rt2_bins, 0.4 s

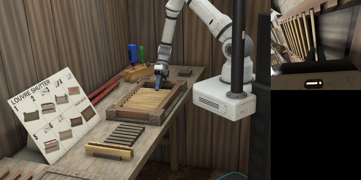R 418 214 46, -36 53 -77, 43 -63 -64, 16. Base. Camera -1087 1289 769, 79 -49 -36, -55 -83 -7

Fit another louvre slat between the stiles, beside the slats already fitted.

0 128 125 156 123 125 128 219 128 128 128
